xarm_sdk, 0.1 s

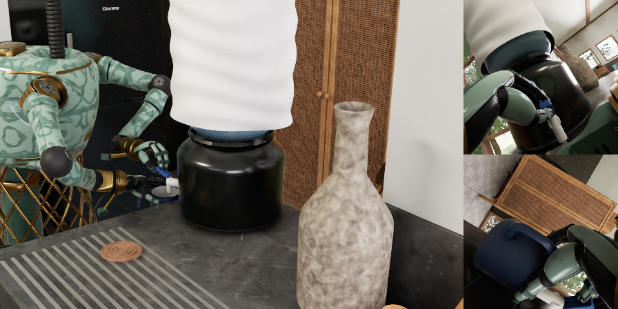R 366 -103 -2, 94 -6 -34, 7 100 3, 73, tips 13 -7 104, 18 79 106, 4 80 106. L 361 -116 80, 56 -63 -55, -57 18 -80, 8, tips 12 -32 104, 18 -52 106, 4 -52 105. Camera 784 -1769 735, -13 93 -34, 99 14 1
right.set_servo_cartesian([366.2, -103.2, -1.7, 174.8, 70.2, 170.9])
right.set_gripper_position(773)
right.move_thumb(12.7, -6.7, 104.4)
right.move_index(17.6, 78.8, 105.5)
right.move_middle(3.8, 79.6, 106.1)
left.set_servo_cartesian([360.9, -116.1, 79.6, -124.3, -14.8, -128.4])
left.set_gripper_position(81)
left.move_thumb(12.4, -31.7, 103.6)
left.move_index(17.7, -51.6, 105.6)
left.move_middle(3.9, -52.4, 105.4)

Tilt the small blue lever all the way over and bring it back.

right.set_servo_cartesian([365.8, -103.1, -1.1, 175.0, 70.1, 171.1])
right.set_gripper_position(609)
right.move_thumb(11.7, 17.3, 107.4)
right.move_index(16.8, 59.9, 105.3)
right.move_middle(4.3, 66.6, 105.4)
left.set_servo_cartesian([362.0, -116.6, 81.4, -130.6, -16.8, -126.7])
left.set_gripper_position(0)
left.move_thumb(14.4, -40.7, 100.6)
left.move_index(17.1, -40.9, 102.2)
left.move_middle(3.9, -43.8, 101.8)
